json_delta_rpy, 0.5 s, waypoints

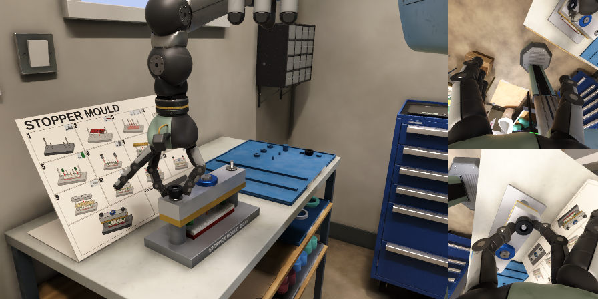R 541 51 142, 0 0 -100, 99 11 0, 26, tips 0 -21 145, 23 104 128, 0 22 151, -23 103 128. L 372 242 446, 0 0 -100, 0 -100 0, 126, tips 0 76 145, 23 -74 147, 0 -74 147, -23 -74 147. Base. Camera 355 640 418, 15 -94 -31, -99 -15 1

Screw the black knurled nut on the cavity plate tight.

{"right": {"position": {"x": 1.0, "y": 0.0, "z": 0.4}, "rotation": {"roll": 0.0, "pitch": 0.0, "yaw": 1.1}, "grip": 0.22, "thumb": {"thumb_x": 0.0, "thumb_y": -1.2, "thumb_z": -0.3}, "index": {"index_x": 0.0, "index_y": 0.1, "index_z": -0.1}, "middle": {"middle_x": 0.0, "middle_y": 0.8, "middle_z": 0.0}, "ring": {"ring_x": 0.0, "ring_y": 0.1, "ring_z": -0.1}}, "left": {"position": {"x": 0.2, "y": 0.0, "z": -0.2}}, "base": {"forward": 0.2, "left": 0.2, "turn_left": 0.0}}
